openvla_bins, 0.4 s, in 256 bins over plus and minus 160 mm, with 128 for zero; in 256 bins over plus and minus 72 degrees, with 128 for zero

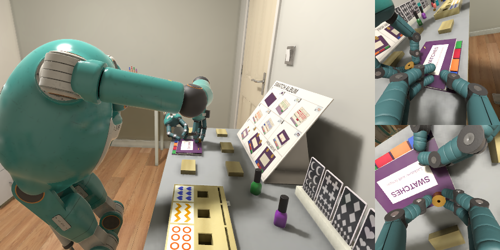R 47 60 982, -3 95 30, 41 -26 88, 16, tips 0 -17 145, 12 15 146, -12 17 146. L -30 52 1006, 37 67 -64, -91 39 -11, 8, tips 0 13 145, 12 -11 146, -12 -13 147. Base. Camera 388, 3 -95 -31

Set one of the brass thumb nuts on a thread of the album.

128 127 128 128 128 128 1 128 128 128 128 128 128 128 128 128 128 128 128 128 128 128 26 128 128 128 128 128 128 128 129 128 128 128 128
